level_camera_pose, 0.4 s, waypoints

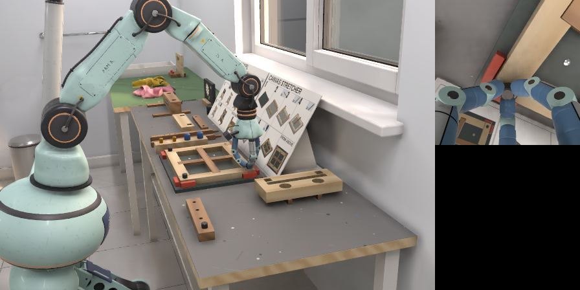R 74 534 1391, 1 100 0, -26 0 96, 9, tips 0 -13 146, 11 6 145, -10 6 145. Base. Camera 585, -1 32 95, 100 5 0
R518634598501600500474500596009t500500500i500500500m500500500 B500500500

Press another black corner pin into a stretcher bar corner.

R518636598501600500473500596022t500525484i471481476m530484474
